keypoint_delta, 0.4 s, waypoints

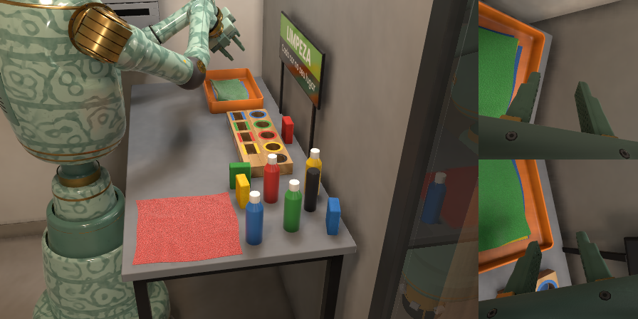R -13 546 1612, 54 74 40, 77 -63 14, 42. L -29 549 1789, 47 72 51, 78 -61 14, 42. Base. Camera 763, 0 52 85, 100 0 0

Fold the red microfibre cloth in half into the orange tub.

R500500500 L500500500 B482476483
